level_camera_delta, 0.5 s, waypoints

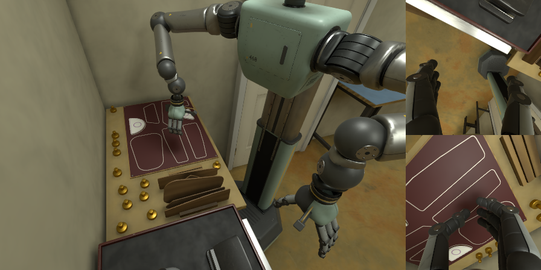R -111 701 800, -3 99 -10, -26 -10 -96, 12, tips 0 -15 145, 23 14 146, 0 14 147, -23 14 146. L 271 560 265, 1 100 1, -63 0 78, 126, tips 0 76 145, 23 -74 147, 0 -74 147, -23 -74 147. Base. Camera 1676, 1 67 74, 100 -2 0

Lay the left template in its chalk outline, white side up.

R517507307464439499501t500499500i500500500m500500500r500501500 L500500500 B500500500
